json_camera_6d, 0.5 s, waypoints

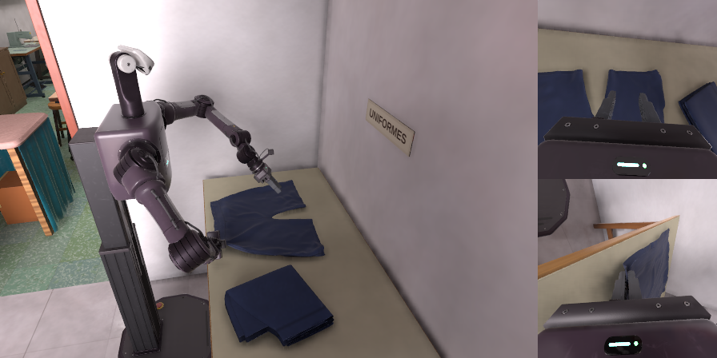R -219 275 1490, 0 8 100, -12 -99 8, 4. L 42 41 1534, 67 71 20, -5 32 -95, 41. Base. Camera 1033, -1 -86 -52
{"right": {"position": [-0.219, 0.275, 1.490], "rotation": [-0.993, 0.119, -0.007, -0.119, -0.990, 0.082], "gripper": 0.004}, "left": {"position": [0.042, 0.041, 1.534], "rotation": [0.739, -0.625, -0.250, -0.053, 0.317, -0.947], "gripper": 0.041}, "base": [0.000, 0.000, 0.000]}

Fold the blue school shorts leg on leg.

{"right": {"position": [-0.219, 0.275, 1.489], "rotation": [-0.993, 0.120, -0.006, -0.120, -0.989, 0.082], "gripper": 0.005}, "left": {"position": [0.110, 0.083, 1.459], "rotation": [0.706, -0.639, -0.304, -0.034, 0.399, -0.916], "gripper": 0.044}, "base": [0.000, 0.000, 0.000]}
